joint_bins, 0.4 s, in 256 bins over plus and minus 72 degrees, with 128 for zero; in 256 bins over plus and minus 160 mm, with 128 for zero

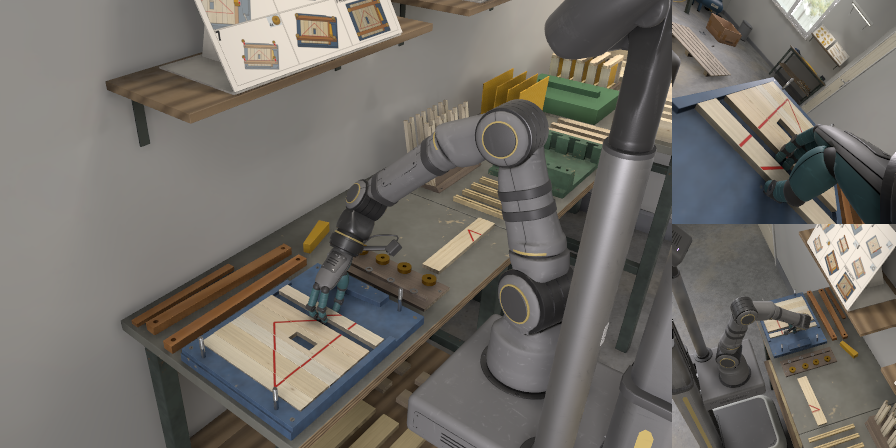R joints 20 15 24 121 47 53 -117, 387 138 32, 0 8 -100, 1 100 8, 25, tips 12 21 104, 18 58 105, 3 59 105. Torso joints 417. Base. Camera -238 831 807, 56 -64 -53, -76 -66 -1

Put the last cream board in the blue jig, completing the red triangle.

133 133 130 129 140 134 115 89 128 127 128 128 128 128 128 128 128 128 128 128 128
